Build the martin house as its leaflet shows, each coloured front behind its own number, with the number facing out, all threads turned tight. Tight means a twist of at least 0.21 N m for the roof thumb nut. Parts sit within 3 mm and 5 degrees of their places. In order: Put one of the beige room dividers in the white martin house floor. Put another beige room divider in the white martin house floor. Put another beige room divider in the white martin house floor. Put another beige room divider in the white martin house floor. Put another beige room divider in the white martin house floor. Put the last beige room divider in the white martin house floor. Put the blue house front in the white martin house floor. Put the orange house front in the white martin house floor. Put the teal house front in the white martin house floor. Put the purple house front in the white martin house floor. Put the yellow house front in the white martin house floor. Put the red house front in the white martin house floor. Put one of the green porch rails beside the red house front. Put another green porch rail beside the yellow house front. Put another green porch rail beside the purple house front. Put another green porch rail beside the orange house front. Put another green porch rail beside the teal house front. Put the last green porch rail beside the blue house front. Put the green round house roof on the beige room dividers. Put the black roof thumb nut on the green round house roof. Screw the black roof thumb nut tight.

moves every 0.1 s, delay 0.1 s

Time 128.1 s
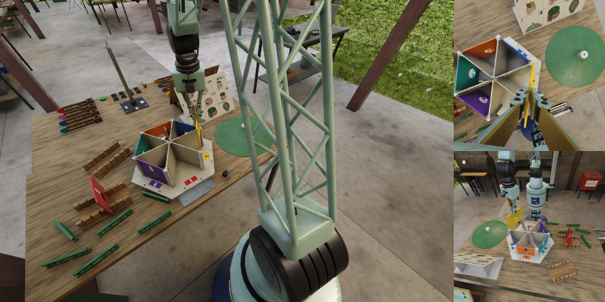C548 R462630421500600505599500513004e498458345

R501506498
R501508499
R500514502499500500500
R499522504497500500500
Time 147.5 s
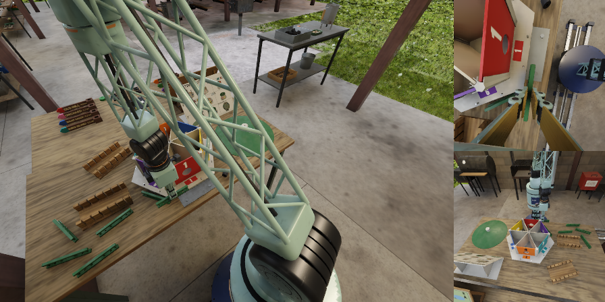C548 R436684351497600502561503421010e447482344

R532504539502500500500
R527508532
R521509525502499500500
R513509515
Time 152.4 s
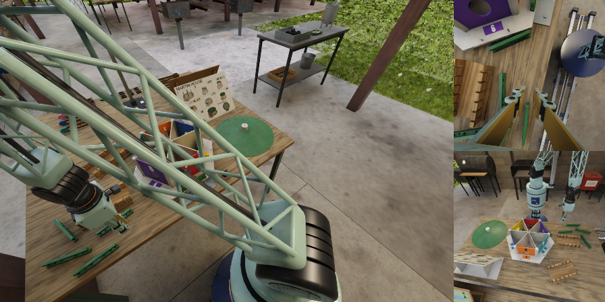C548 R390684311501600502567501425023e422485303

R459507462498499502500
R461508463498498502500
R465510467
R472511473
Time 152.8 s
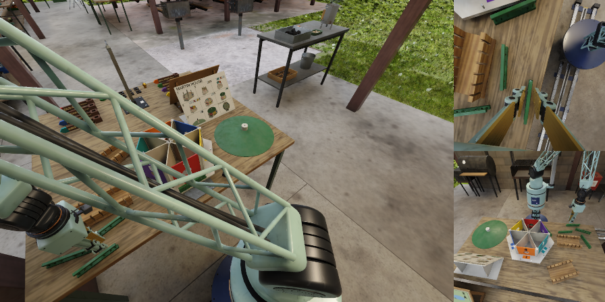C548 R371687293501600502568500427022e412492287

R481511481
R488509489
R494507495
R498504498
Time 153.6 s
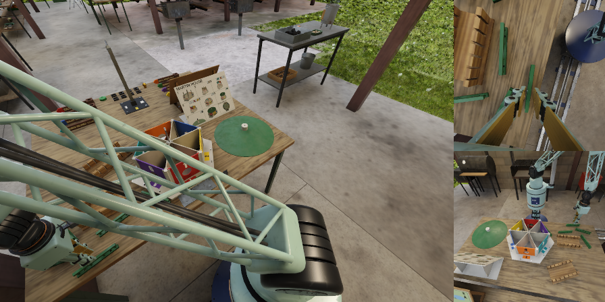C548 R365691287500600500568501427022e408497283

R500507500
R501514500499500499500
R500519500
R500519500
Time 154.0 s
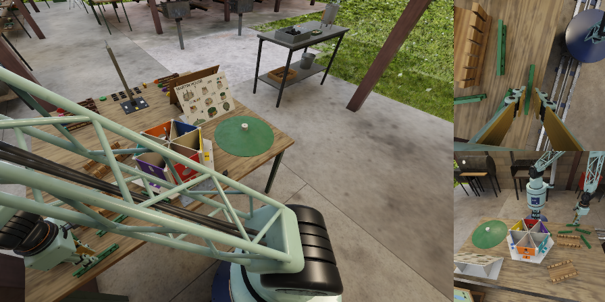C548 R365695287500600500568499427022e406499283

R500515500
R501509500
R501504500
hold
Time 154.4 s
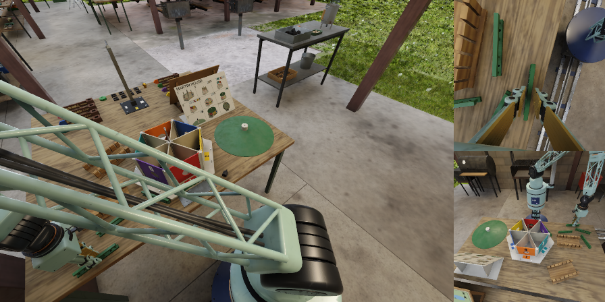C548 R365701287501600499568499427022e402504284

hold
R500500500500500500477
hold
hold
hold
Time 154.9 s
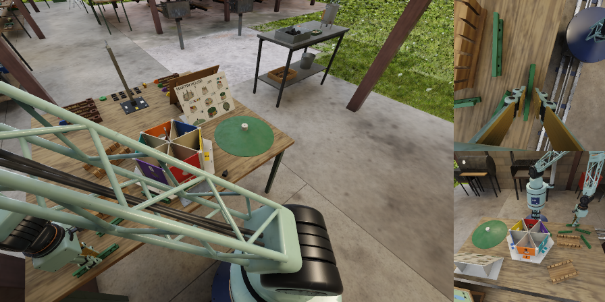C548 R365701287501600499568499427021e401505284

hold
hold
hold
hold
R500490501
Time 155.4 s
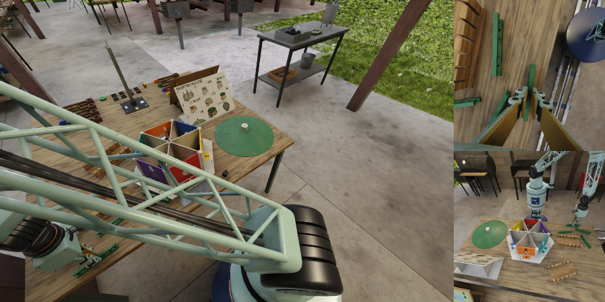C548 R365701287501600499568499427010e401505284

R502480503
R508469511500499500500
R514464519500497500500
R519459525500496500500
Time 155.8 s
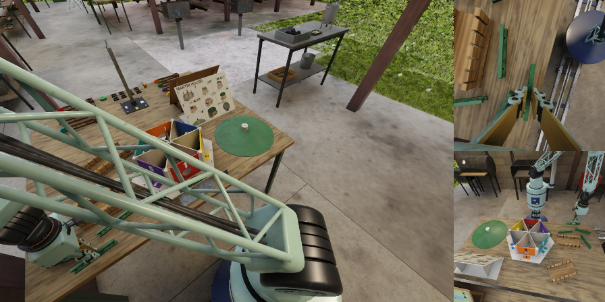C548 R368691290499600500569500428012e407498285

R522460528500496499500
R525462530501496498500
R526463531501495498500
R528465530501494498500
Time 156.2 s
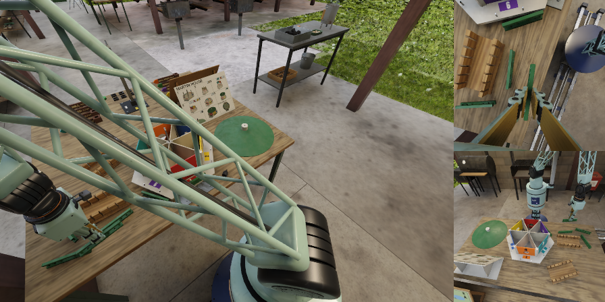C548 R378674303498600499574501433010e422482293

R529467531501494499500
R531469532501493499500
R532469532501493498500
R533471533501493498500
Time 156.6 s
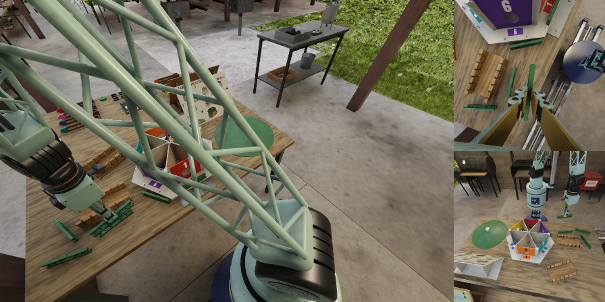C548 R391659316497600499580502441010e440470301

R535474533502492498500
R536476533502492499500
R537478533502492498500
R538480534501491498500
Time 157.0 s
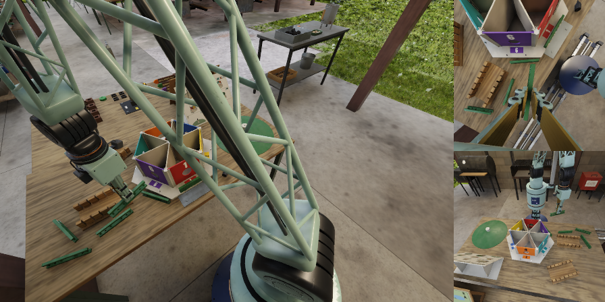C548 R406647331497600500587503451010e457460307

R539483533501491498500
R540485534502491499500
R540488534502491499500
R542492534502491498500
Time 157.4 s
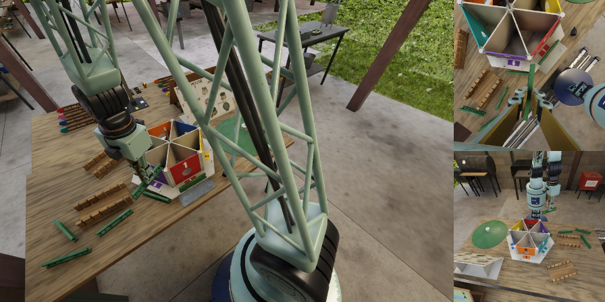C548 R423640345496600500593504463010e474454312

R542495534502491498500
R543498533502491498500
R543501534502491498500
R543505534502491498500
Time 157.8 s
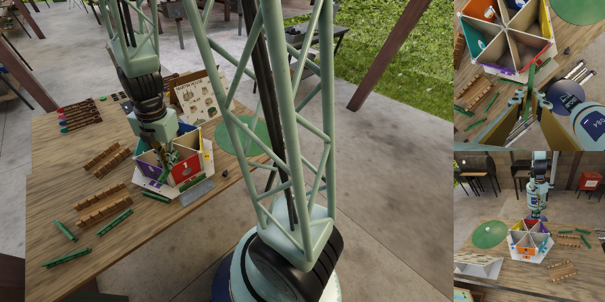C548 R442638360495600499597505477010e486451318

R542509534502491498500
R541514534502491498500
R540517534502492498500
R538522534502493498500
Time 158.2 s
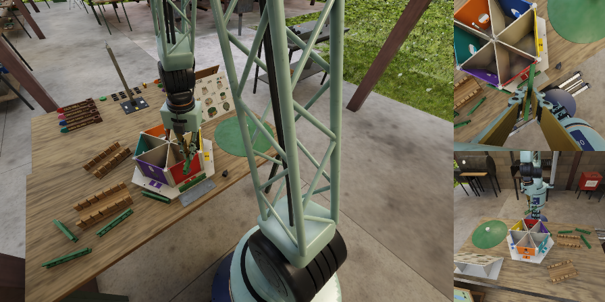C548 R460642375494600499599506491010e494452329

R536525535502493498500
R532530535502493498500
R529533535501493498500
R524536536502494498500
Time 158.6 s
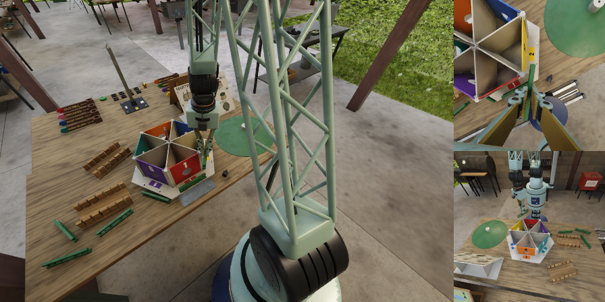C548 R475653390494600499600506501010e498459346

R519538537502495499500
R511539538502496499500
R505540538502496499500
R497539538502496499500
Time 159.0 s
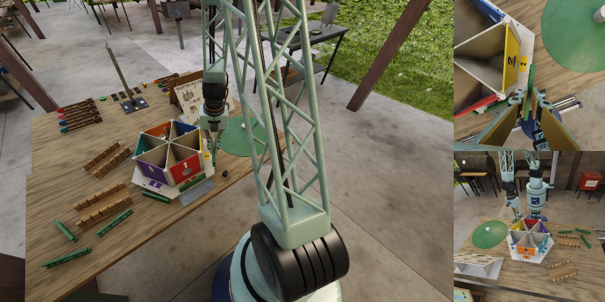C548 R482670406494600497599506509010e500472368

R491536537
R487530531
R486523524
R489515516
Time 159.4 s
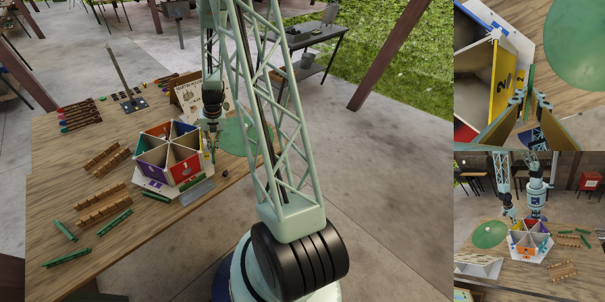C548 R478684420496600497599505512010e495487383

R492510509
R495505504
hold
hold
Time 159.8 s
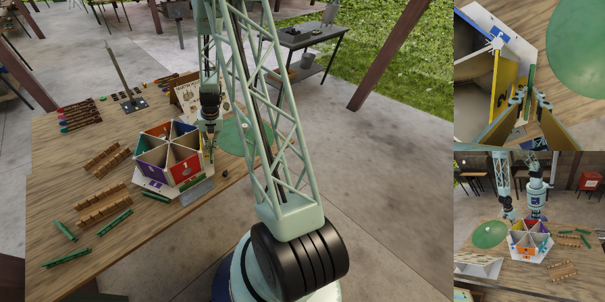C548 R475687424495600499599505512010e493492387

hold
hold
R500502501500499500500
R500503501
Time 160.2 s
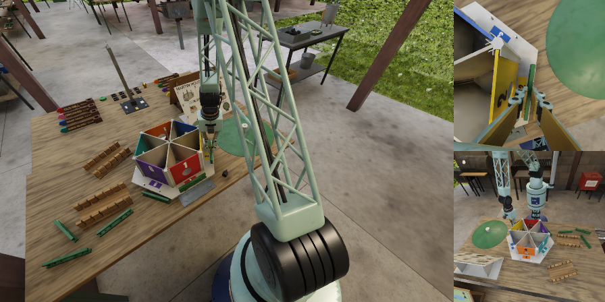C548 R475687424495600499599505512010e492492387

R500504500501499500500
R500505500
R499508500
R499510500500500499500
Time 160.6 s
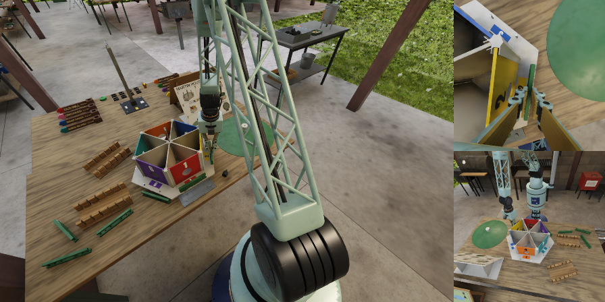C548 R475690424495600500599505513010e492493388

R500509500
R500508500
hold
hold
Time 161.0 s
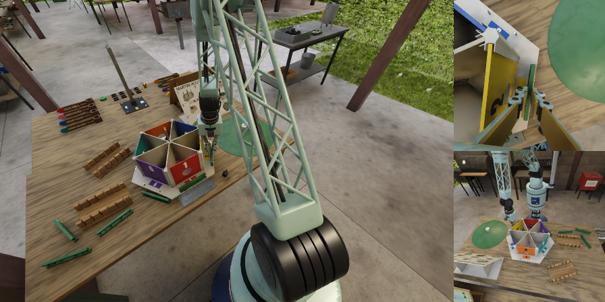C548 R475693424496600500599504513011e490496390

hold
R500500500
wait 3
R500500500500500500510
R500500500500500500509
